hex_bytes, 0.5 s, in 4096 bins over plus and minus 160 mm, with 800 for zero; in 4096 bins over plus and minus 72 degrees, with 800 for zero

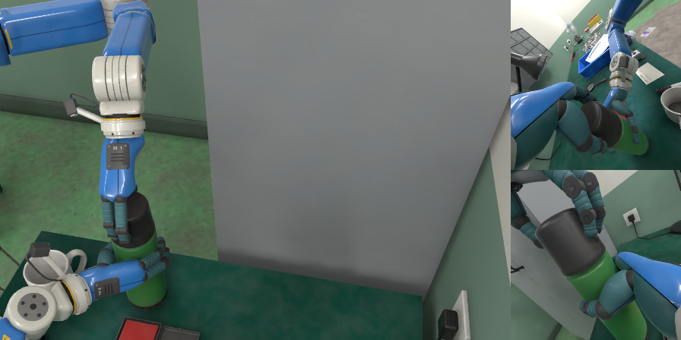R -205 773 587, 15 31 94, 99 1 -16, 50, tips 17 18 123, 22 82 124, 5 83 125. L -213 671 565, -1 100 0, -8 0 100, 62, tips 1 -8 123, 25 -83 125, 7 -88 125. Camera 909, 0 71 71, 100 0 0

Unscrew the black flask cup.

7F98028058028017F6A1D8008008008008008008008008008067FF7FF7F88061CF80080980A8038008008007F97E880C
